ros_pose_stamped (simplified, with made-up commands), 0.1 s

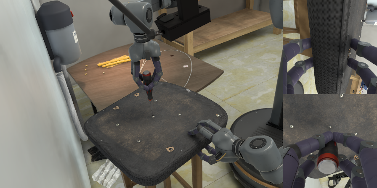R 674 -322 364, 1 0 -100, -86 51 -1, 0, tips 25 -2 172, 22 11 174, -22 -1 172, -22 -13 175. L 646 -111 167, -11 -90 -43, -5 -42 90, 64, tips 22 46 175, 22 -37 175, -22 -37 175, -22 46 175. Camera 1243 319 873, -53 -65 -54, -71 69 -14
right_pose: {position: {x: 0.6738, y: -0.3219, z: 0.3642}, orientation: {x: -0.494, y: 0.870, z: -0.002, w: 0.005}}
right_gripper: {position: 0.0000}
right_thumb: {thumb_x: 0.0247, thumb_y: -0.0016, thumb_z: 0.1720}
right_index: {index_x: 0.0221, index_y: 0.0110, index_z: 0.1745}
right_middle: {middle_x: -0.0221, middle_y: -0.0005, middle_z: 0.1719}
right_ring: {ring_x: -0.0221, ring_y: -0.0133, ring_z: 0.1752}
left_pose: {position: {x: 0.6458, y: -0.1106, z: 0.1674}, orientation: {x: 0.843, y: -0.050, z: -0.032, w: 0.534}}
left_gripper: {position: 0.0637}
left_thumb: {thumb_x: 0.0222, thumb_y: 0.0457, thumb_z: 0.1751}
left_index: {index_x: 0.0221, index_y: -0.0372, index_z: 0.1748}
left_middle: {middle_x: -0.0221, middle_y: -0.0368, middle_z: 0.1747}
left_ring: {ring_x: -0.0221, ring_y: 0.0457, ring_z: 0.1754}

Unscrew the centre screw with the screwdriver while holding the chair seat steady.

right_pose: {position: {x: 0.6732, y: -0.3241, z: 0.3480}, orientation: {x: -0.680, y: 0.733, z: 0.002, w: 0.000}}
right_thumb: {thumb_x: 0.0217, thumb_y: 0.0214, thumb_z: 0.1570}
right_index: {index_x: 0.0221, index_y: -0.0349, index_z: 0.1447}
right_middle: {middle_x: -0.0221, middle_y: -0.0336, middle_z: 0.1469}
right_ring: {ring_x: -0.0221, ring_y: 0.0329, ring_z: 0.1455}
left_pose: {position: {x: 0.6474, y: -0.1111, z: 0.1656}, orientation: {x: 0.846, y: -0.053, z: -0.033, w: 0.529}}
left_gripper: {position: 0.0490}
left_thumb: {thumb_x: 0.0221, thumb_y: 0.0141, thumb_z: 0.1673}
left_index: {index_x: 0.0221, index_y: 0.0066, index_z: 0.1578}
left_middle: {middle_x: -0.0221, middle_y: 0.0058, middle_z: 0.1579}
left_ring: {ring_x: -0.0221, ring_y: -0.0041, ring_z: 0.1586}
